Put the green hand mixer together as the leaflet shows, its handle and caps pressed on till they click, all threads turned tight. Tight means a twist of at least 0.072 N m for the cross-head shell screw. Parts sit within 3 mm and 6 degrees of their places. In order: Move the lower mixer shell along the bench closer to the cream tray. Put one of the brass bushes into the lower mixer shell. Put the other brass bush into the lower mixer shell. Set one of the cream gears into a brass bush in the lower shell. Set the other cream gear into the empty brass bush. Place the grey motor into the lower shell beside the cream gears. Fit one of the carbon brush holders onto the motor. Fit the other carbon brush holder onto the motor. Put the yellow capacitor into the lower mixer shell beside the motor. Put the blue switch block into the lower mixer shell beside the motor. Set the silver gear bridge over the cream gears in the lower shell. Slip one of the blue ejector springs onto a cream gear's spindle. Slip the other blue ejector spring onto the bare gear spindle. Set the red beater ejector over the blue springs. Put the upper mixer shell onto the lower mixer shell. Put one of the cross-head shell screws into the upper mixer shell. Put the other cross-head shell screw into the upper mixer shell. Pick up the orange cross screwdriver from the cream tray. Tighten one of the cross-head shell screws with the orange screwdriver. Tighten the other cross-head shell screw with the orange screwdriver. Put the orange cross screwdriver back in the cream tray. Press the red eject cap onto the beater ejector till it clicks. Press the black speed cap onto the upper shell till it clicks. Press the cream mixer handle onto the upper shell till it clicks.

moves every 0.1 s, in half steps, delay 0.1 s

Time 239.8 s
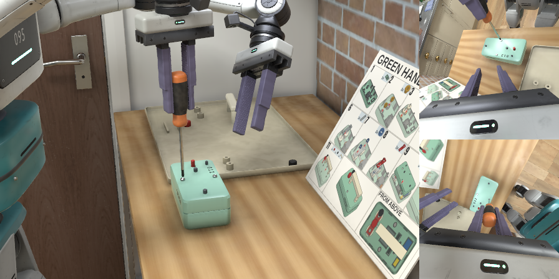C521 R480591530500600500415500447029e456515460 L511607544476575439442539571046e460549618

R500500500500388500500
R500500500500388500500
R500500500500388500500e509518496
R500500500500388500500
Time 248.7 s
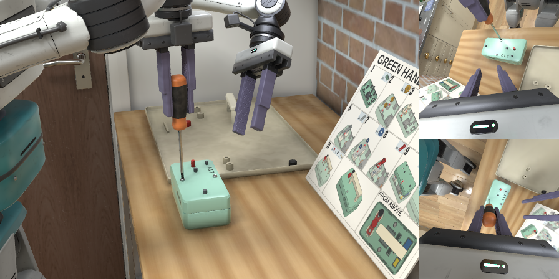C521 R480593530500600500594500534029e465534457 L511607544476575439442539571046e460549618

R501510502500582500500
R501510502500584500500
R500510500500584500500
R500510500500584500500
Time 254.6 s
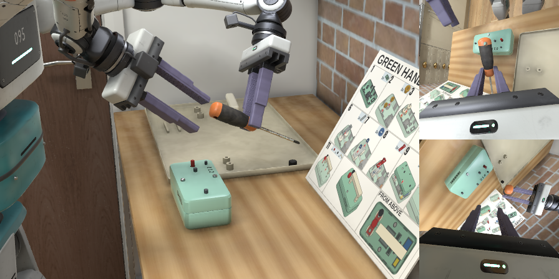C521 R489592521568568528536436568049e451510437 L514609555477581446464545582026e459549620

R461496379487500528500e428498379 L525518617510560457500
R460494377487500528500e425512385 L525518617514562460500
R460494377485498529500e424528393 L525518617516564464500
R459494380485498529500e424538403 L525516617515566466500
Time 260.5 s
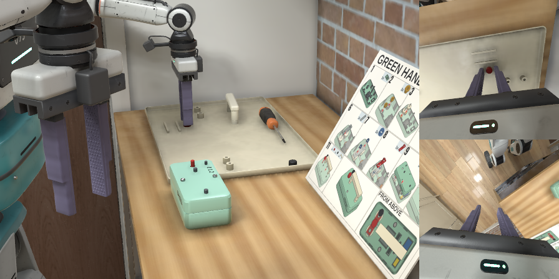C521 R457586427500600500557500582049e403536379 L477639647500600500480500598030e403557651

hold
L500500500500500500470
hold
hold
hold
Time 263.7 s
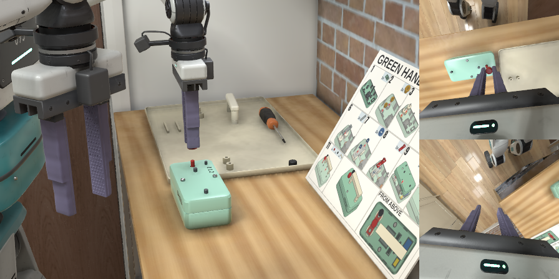C521 R457586427500600500557501582049e403536379 L485616548500600501480499598019e459539618

L500508500
hold
L500502500
hold
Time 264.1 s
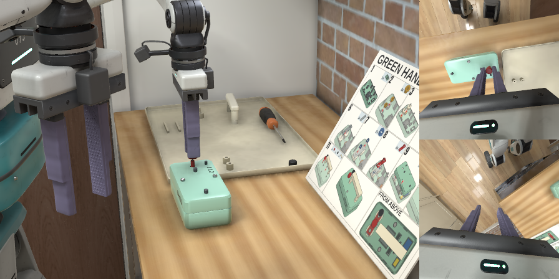C521 R457586427500600500557500582049e403536379 L485620547500600500480500598019e460540617

hold
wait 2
L499502503500498500500
L499506503500496500500
L499508503
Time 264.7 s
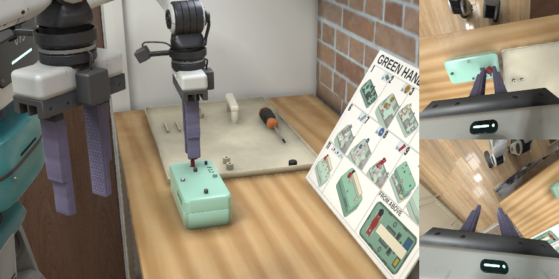C521 R457586427500600500557500582049e403536379 L485620547500600500480500598019e460540617

L500508500
L500510500
L500510500
L500500500
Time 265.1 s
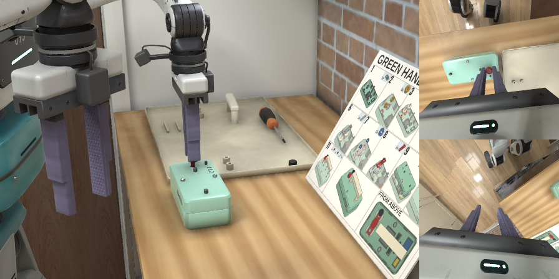C521 R457586427500600500557500582049e403536379 L485622547500600500479500598019e460541617

hold
hold
hold
hold
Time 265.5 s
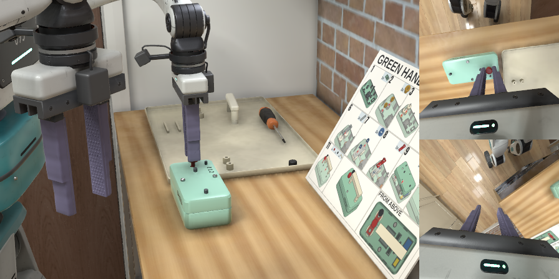C521 R457586427500600500557500582049e403536379 L485622547500600500479500598019e460541617

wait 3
L498500501
L499500503
L499502503
L499502498
hold
L501500497
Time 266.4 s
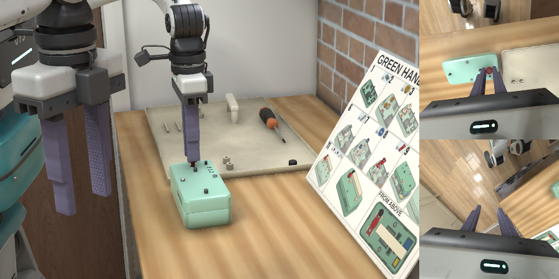C521 R457586427500600500557501582049e403536379 L484622548500600500479500598019e460541617

L502500499
L503500501
L502500504
L499502503
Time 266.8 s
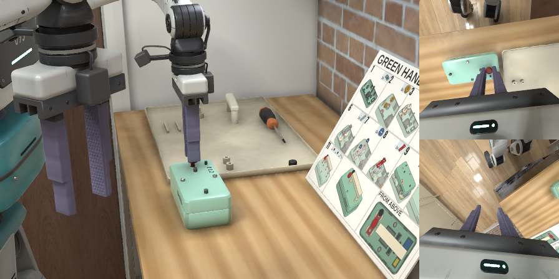C521 R457586427500600500557500582049e403536379 L485622547500600500479500598019e460541617

L497506499
L499508498
L500506500
hold
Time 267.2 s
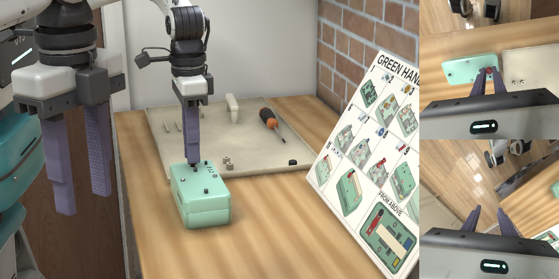C521 R457586427500600500557500582049e403536379 L484623547500600500479500598019e460542617

hold
L500506500
L500510500
L500514500
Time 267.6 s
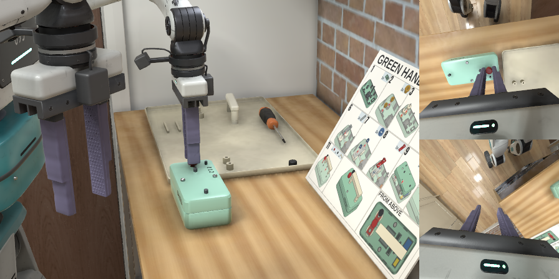C521 R457586427500600500557500582049e403536379 L484623547500600500479500598019e460542617

L500520500
L501524502
L499528503
L499528503
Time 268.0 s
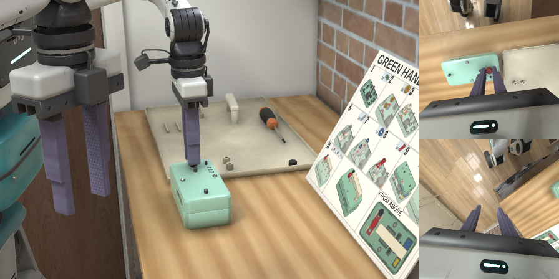C521 R457586427500600500557500582049e403536379 L484623547501600500479500598019e460542617

hold
hold
L499524503
L499522503
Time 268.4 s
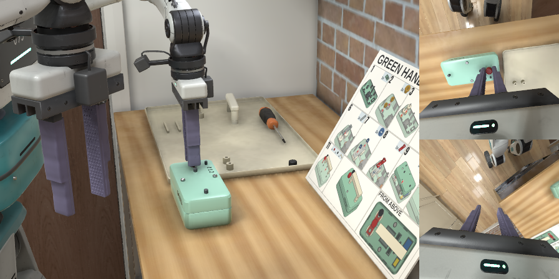C521 R457586427500600500557500582049e403536379 L485624547501600500479500598019e460543617

L499518503
L499512503
L499506503
L499500503501500502510
L499500503500500500506
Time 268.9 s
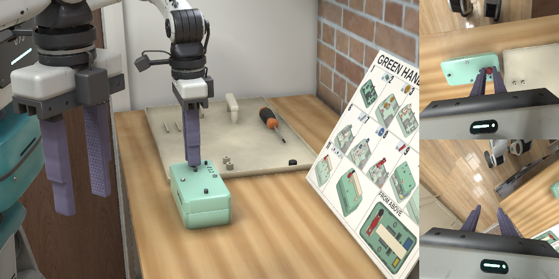C521 R457586427500600500557500582049e403536379 L485624547500600500479500598019e460543617

hold
hold
hold
hold
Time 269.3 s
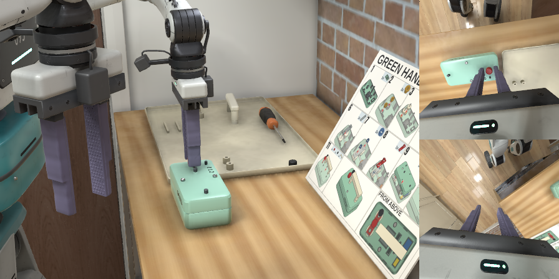C521 R457586427500600500557500582049e403536379 L484624548501600500479500598029e460543617

hold
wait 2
L504472503500498500500
L515448508500490500500
L547458528500462500500e490480507
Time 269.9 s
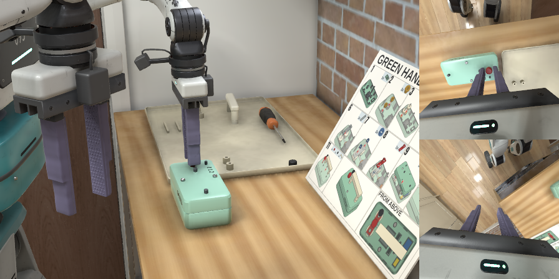C521 R457586427500600500557501582049e403536379 L485622548500600500478500598025e459542618

L578484551501432502500e493494508
L593496564498416501500e495500507
L598500568500412500503
L599500567502412499500
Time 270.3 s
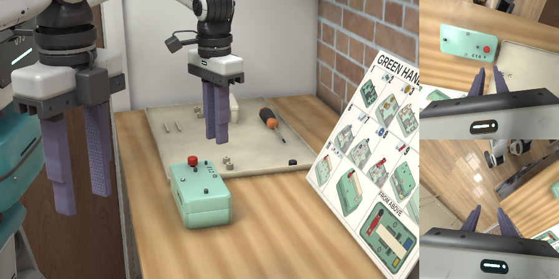C521 R457586427500600500557501582049e403536379 L499616557500600500438500579025e458540619

L600502565502414499500
L603502566501414497500
L598504566501416497500e522506467
L584512555501426497500
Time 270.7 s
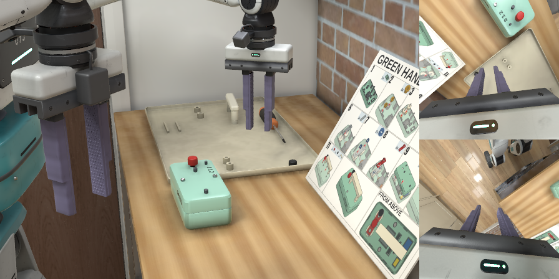C521 R457586427500600500557500582049e403536379 L521616572499600500403499524028e461542616

L567522543501442497500
L538538524502468499500
L515546508
L503532501501500497500
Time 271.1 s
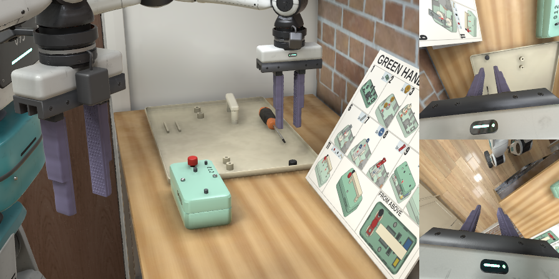C521 R457586427500600500557500582049e403536379 L535621582499600499402499481028e466546608

L501512497
hold
hold
hold
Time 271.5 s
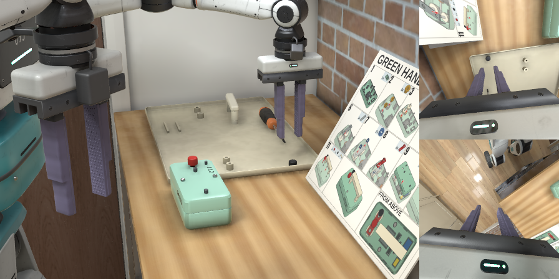C521 R457586427500600500557500582049e403536379 L536625582500600500402500480028e466548608

hold
hold
L502518490
L504536480
L505548478
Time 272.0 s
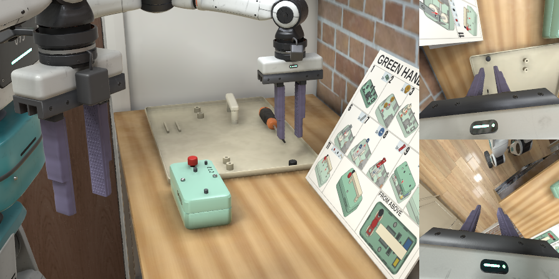C521 R457586427500600500557500582049e403536379 L536626581500600500402500481028e466548608

L504546480
L503542488e506514486
L501534493
L502518499
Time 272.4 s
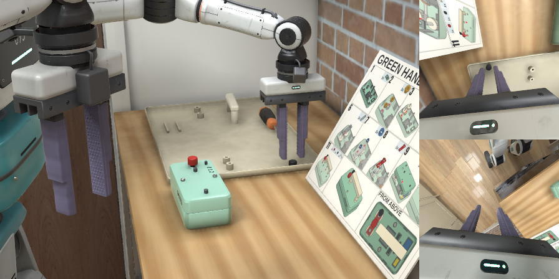C521 R457586427500600500557501582049e403536379 L537636577500600500402500481028e468553604

hold
L500500500
L499500498500500500472
L500500500
